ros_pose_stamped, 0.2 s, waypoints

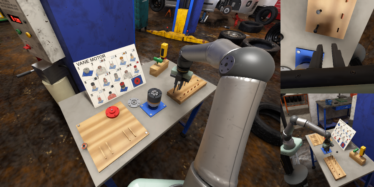R 607 -57 116, -1 0 -100, -53 -85 0, 18. Base. Head 2 45. Camera 14 153 645, 70 3 -71, 4 -100 0
pose: {position: {x: 0.6066, y: -0.0571, z: 0.1158}, orientation: {x: -0.962, y: 0.273, z: 0.003, w: 0.002}}
gripper: {position: 0.0180}
base: {forward: 0.0000, left: 0.0000, turn_left: 0.000}
head: {pan: 0.038, tilt: 0.788}

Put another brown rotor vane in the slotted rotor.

pose: {position: {x: 0.6215, y: -0.1055, z: 0.0888}, orientation: {x: -0.931, y: 0.364, z: 0.002, w: -0.002}}
head: {pan: 0.035, tilt: 0.789}
